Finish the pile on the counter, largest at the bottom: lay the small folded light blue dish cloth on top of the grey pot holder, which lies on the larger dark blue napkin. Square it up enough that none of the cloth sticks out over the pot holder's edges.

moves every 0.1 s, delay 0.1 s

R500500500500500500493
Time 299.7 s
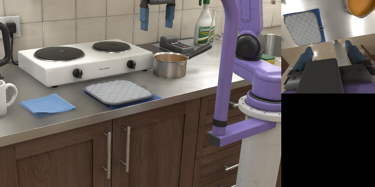C521 R518573591500600500581500558094e576502558

R493503496
R482508490500500500485
R471512485
R463516480500499500493
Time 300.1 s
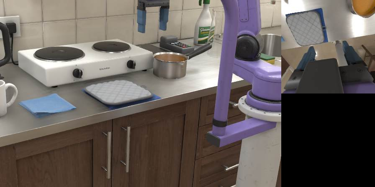C521 R513575588500600500581500558079e573503558

R459518477
R459518477500500500492
R458518477
R458518477500499501493
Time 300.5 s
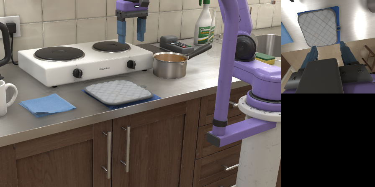C521 R495583577500600500581500559064e558506557

R458518478
R458518478500499500492
R458518477
R459518477500500501493
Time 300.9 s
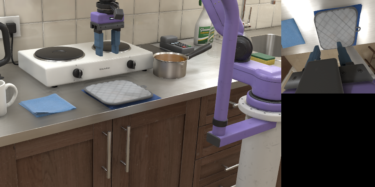C521 R476591567501600500580500560049e541511554

R459520478500500501500
R459522478500499500500
R461524479
R464527480
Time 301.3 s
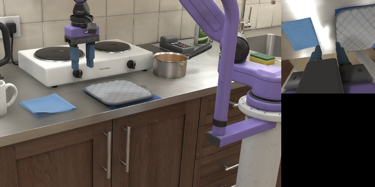C521 R458601556501600500580499560042e524521549

R468529482
R472529485500499501500
R479525490
R486519493
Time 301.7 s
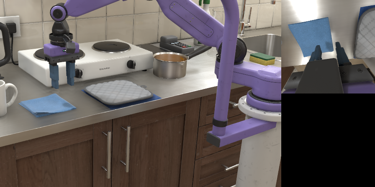C521 R445613548501600500579499561042e510534544

R492511496
R497504498
hold
hold
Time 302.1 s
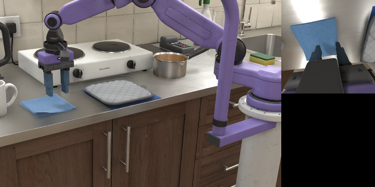C521 R442617547500600500579500561042e506539543

R500501500
R499506501
R498512502
R497514502
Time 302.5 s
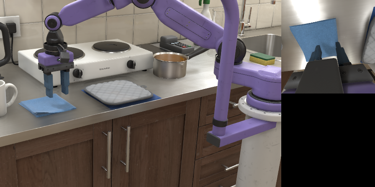C521 R442619547500600500579500561042e506539543

R497513501
R499511501
R499508500
R499506500
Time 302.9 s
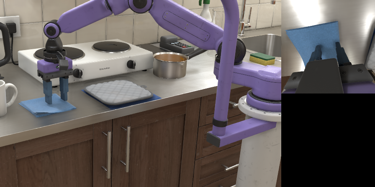C521 R441625548500600500579500561042e504543543

R500504500
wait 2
R500502500
R500504500
R500505500
R500506500
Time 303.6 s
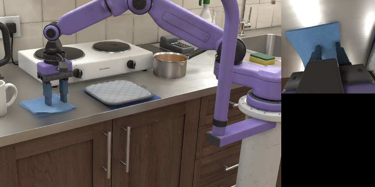C521 R441626548500600500579500561042e503544543

R500500500
hold
hold
hold
hold
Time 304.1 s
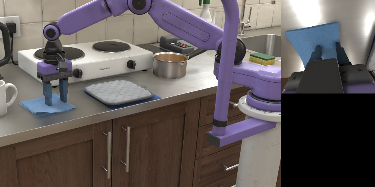C521 R441626548500600500579500561042e503544543

hold
R500501500
R500503500
R500504500
hold
R500504500500500500491
R500505500
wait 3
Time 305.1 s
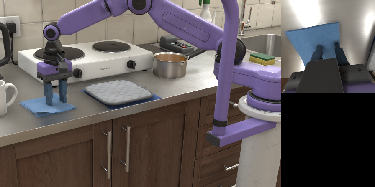C521 R441626548500600501579499561033e503544543

R500504500500500500503
R500504500500500500496
hold
hold
R501505500
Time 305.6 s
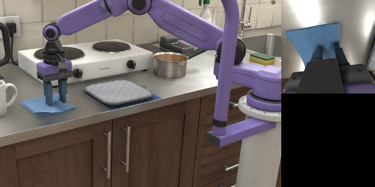C521 R441626548500600501579499561036e503544543

hold
hold
R501504500499500500493
hold
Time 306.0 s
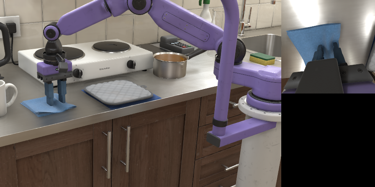C521 R441626548500600501579500561030e503544543

R500505499500500500500
hold
R501505499500500500494
hold
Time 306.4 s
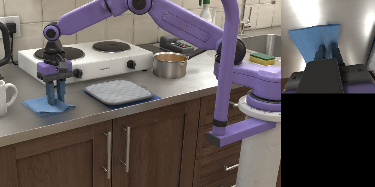C521 R441626548500600500579500561023e503544543

hold
hold
R501504499499500499494
hold
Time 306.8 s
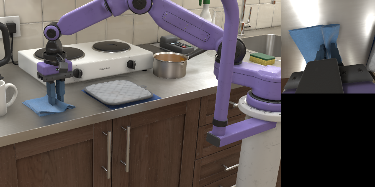C521 R441626548500600500579500561013e503544543

R501505500500500500500
R500500500
hold
hold
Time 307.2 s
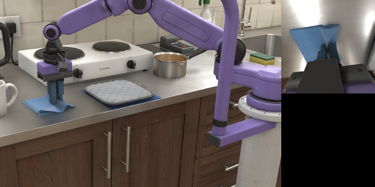C521 R441625548500600500579500561012e503544543

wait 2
R501495500500500500494
R502488501500500500494
R504479502500501500494
R507472502
